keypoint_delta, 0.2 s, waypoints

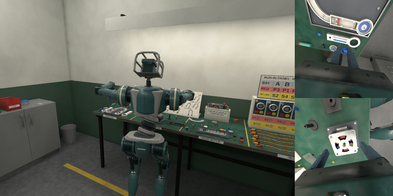R 115 502 1529, 1 100 2, -46 2 -89, 100. L -450 482 1834, -21 96 15, -49 3 -87, 22. Base. Camera 611, 0 23 97, 100 -2 0

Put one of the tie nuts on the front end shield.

R500483501499500498501500498 L501501501499499497498500498 B500500500
